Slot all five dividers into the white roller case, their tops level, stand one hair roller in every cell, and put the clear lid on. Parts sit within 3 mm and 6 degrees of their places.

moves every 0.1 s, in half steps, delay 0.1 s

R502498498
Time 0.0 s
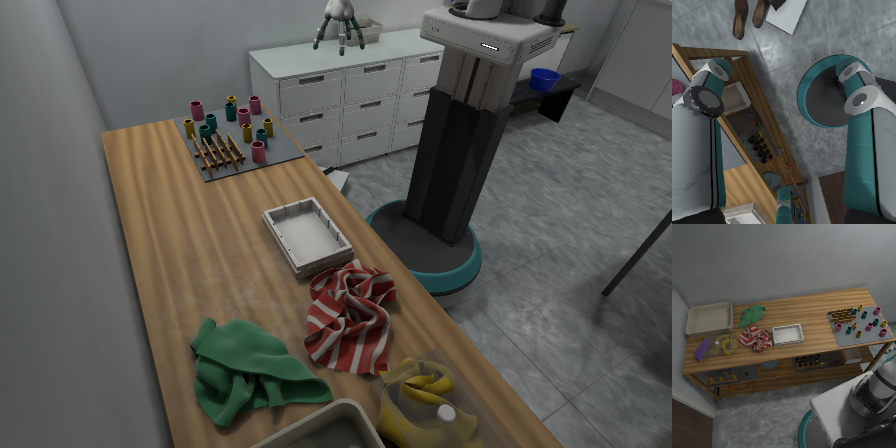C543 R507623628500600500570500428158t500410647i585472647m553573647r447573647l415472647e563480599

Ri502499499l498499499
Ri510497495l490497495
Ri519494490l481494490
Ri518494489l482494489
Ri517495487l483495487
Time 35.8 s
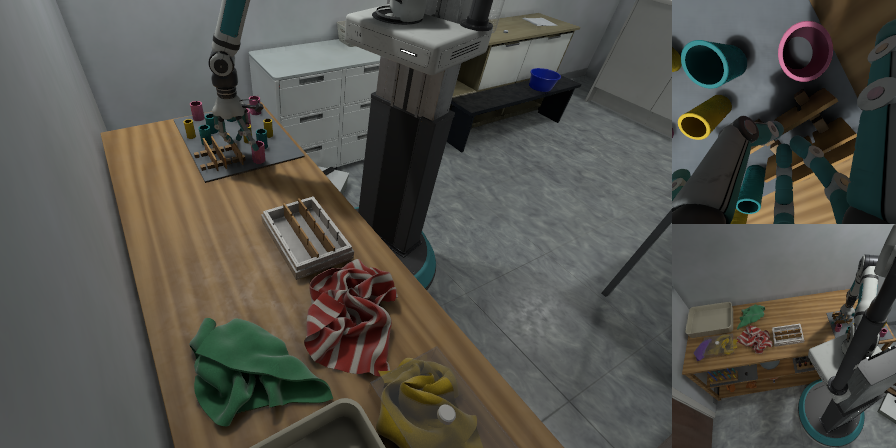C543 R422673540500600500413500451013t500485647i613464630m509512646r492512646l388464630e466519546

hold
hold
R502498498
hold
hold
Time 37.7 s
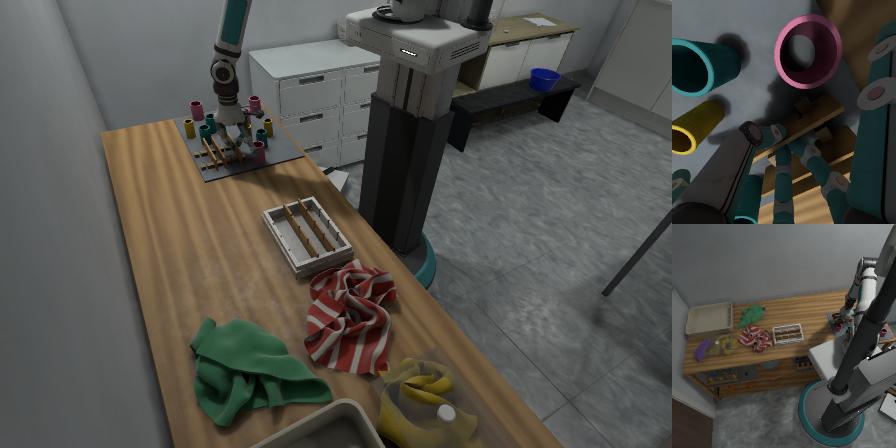C543 R422678539500600500413500451006t500490647i613464630m507509647r493509647l388464630e465523546

Rt500505497m497496497r503497497
Rt500514491i498501502m492490492r508490492l502501502
R502498502t500522484i495502505m488485486r512485486l505501504
R502492502t500523483i493502506m487483485r513484485l506502505
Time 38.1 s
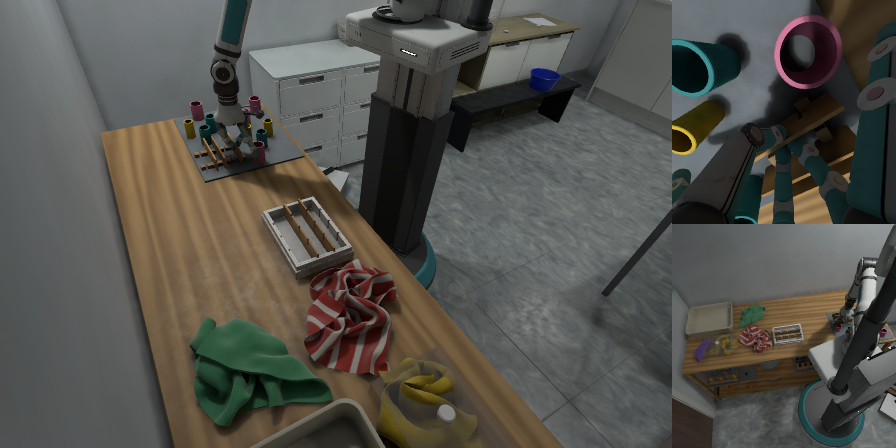C543 R422678539500600500413500451002t500492646i611464631m506507647r494507646l390464631e465523546

R502484500t500522484i493502506r513484486l506502505
R504472501i494502505l506502505
R504458497i494502505l506502504
R512442483500496500500l506502504
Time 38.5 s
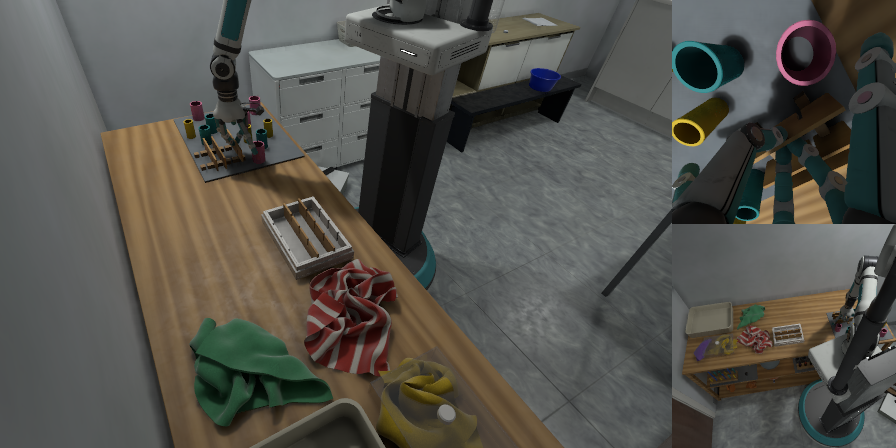C543 R422673539500600500413500451001t500492646i603467638m506507646r494507646l397467637e467518546

R525432465500492500500l506502504
R545442435500482500500l507502504
R562460411500470500500l507502504
R572480394500458500500l506502503
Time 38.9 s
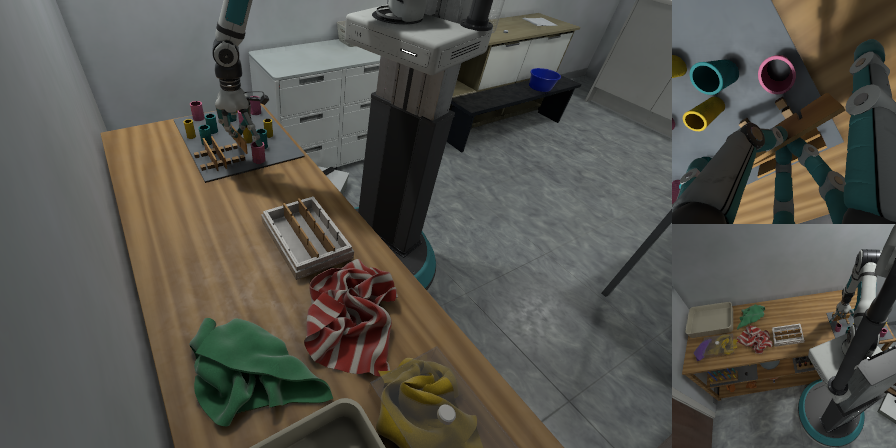C543 R429662529500600500418500443001t500492646i600468640m506507646r494507646l404469641e472509541

R577492391500450500500l505502503
R577498389498446500500
R577498389498446500500
R577498389498446500500
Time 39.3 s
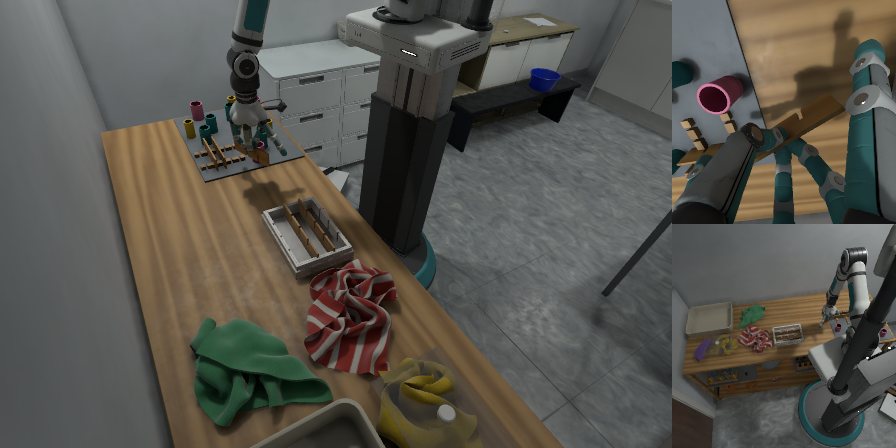C543 R445661505499600500444499417001t500492646i600468640m506507646r494507646l410471644e480505526

R577498389496446499500
R575498391496446499500
R575498391496446499500
R575500389496446499500
